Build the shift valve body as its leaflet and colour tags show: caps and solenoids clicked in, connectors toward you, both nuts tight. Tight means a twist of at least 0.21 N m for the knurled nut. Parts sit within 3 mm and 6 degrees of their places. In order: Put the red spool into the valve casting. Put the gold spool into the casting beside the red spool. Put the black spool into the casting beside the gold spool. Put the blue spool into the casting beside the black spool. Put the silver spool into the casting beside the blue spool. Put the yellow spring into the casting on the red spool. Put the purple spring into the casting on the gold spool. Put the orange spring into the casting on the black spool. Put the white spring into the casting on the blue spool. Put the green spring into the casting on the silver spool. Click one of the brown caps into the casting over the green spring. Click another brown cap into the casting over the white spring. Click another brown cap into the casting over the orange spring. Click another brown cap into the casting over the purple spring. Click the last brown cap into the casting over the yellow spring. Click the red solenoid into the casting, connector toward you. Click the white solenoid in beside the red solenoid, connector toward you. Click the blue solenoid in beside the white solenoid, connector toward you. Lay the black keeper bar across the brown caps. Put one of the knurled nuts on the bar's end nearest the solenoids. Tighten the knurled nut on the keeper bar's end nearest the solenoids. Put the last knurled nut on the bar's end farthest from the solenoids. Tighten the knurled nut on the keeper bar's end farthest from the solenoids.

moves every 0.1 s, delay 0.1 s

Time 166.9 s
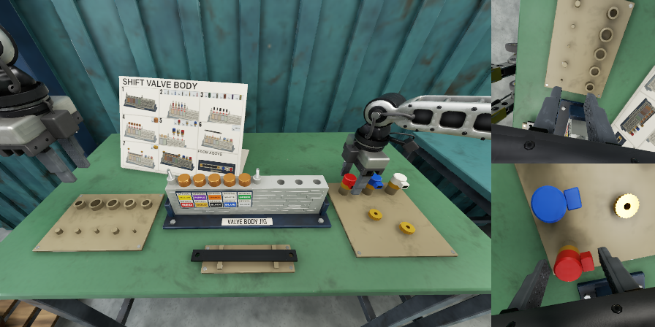C540 R572596348501600500501500400063e611523290 L418562320500600501498499600031e381510258 E492540

R500500499500500500460
R500500499500500500460
R500500500500500500460
R500500500500500500490
R500500500500500500490
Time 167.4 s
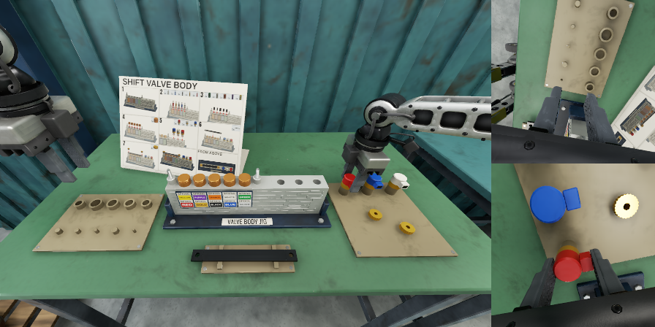C540 R572596348501600500501500400044e611523290 L418562320500600501498499600031e381510258 E492540

R500500500500500500490
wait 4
R500493500
R500485500
R500479501
R499477500
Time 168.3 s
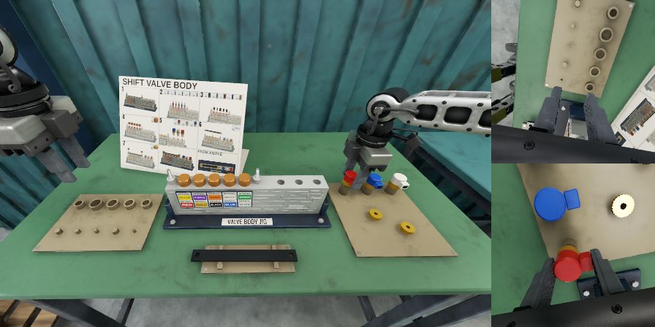C540 R572591348501600500502500400044e612522290 L418562320500600501498499600031e381510258 E492540

R495474498
R489470495
R482470491
R474471488500499500500
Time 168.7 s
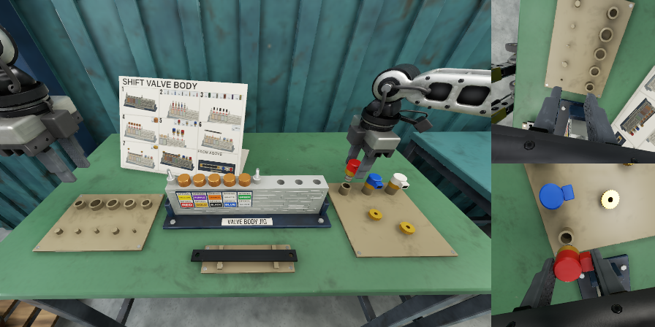C540 R569581347501600500501500400044e612519289 L418562320500600501498499600031e380510258 E492540

R465473484
R459475481e489484508
R459483480500500501500e488484508
R463490482
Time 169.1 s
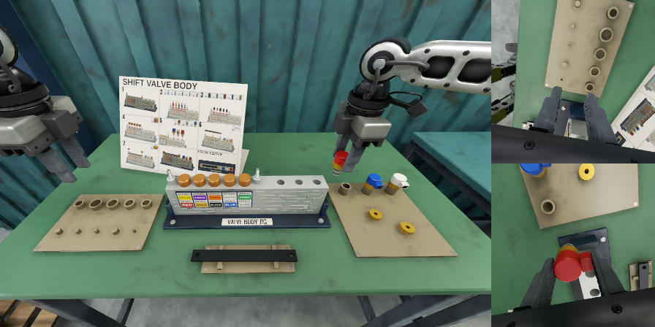C540 R554570339501600500502500400044e609514291 L418562320500600501498499600031e381510258 E492540

R472496487
R481499491
R491501495
hold
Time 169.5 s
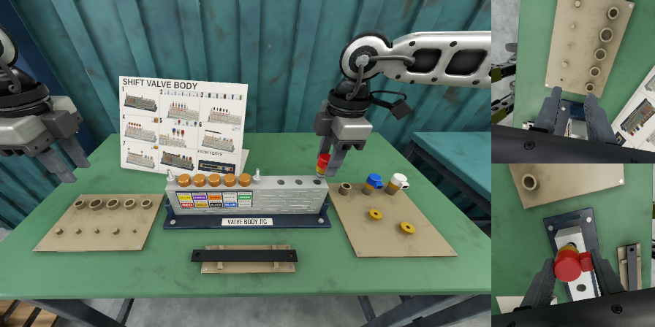C540 R543568334500600500502500400044e604510294 L418562320500600501498499600031e381510258 E492540

hold
hold
R499504500
R498509500500501499500
R499509500
